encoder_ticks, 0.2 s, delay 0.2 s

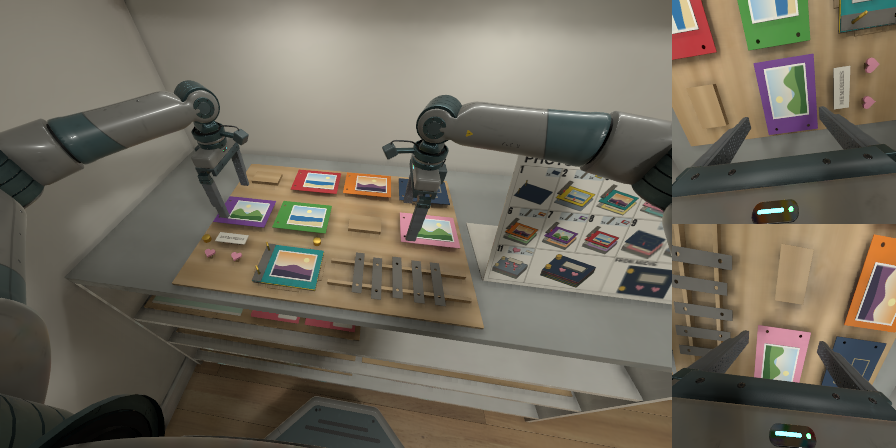R joints 95 28 -96 98 -87 86 -21, 618 -111 63, 0 0 -100, 100 0 0, 128. L joints 87 55 -85 95 89 -92 -50, 625 380 63, 0 0 -100, -100 0 0, 128. Torso joints 605. Base. Head 9 47. Camera 135 13 529, 67 10 -73, 15 -99 0
3125,2368,954,3158,1060,3022,1808,128,3042,2675,1077,3133,3057,998,1483,128,605,0,0,2048,2146,2582

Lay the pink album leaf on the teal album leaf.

3101,2365,943,3159,1035,3003,1814,128,3042,2675,1077,3133,3057,998,1483,128,605,0,0,2048,2146,2582
